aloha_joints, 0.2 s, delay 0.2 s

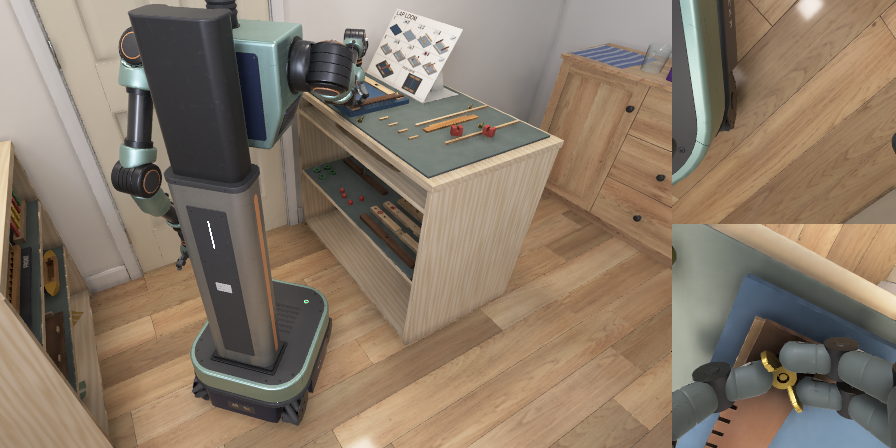R joints 56 -8 51 -4 -107 -68, 659 -162 843, -1 0 -100, 28 96 0, 7, tips 0 -15 129, 12 6 129, -12 14 131. L joints -32 4 66 0 -35 -89, 80 286 368, 0 6 -100, 3 100 6, 126, tips 0 75 145, 12 -74 147, -12 -74 147. Torso joints 618. Base. Camera -848 -499 1480, 75 20 -62, 26 -97 0
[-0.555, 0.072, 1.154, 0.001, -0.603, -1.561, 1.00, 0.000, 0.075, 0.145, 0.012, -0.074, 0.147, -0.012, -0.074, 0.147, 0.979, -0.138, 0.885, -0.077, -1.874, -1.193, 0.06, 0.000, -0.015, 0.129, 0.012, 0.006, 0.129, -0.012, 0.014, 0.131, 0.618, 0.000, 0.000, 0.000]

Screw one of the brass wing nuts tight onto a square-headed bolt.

[-0.555, 0.072, 1.153, 0.001, -0.603, -1.561, 1.00, 0.000, 0.075, 0.145, 0.012, -0.074, 0.147, -0.012, -0.074, 0.147, 0.979, -0.140, 0.884, -0.082, -1.867, -0.321, 0.00, 0.000, -0.012, 0.128, 0.012, 0.005, 0.129, -0.012, 0.010, 0.129, 0.618, 0.000, 0.000, 0.000]
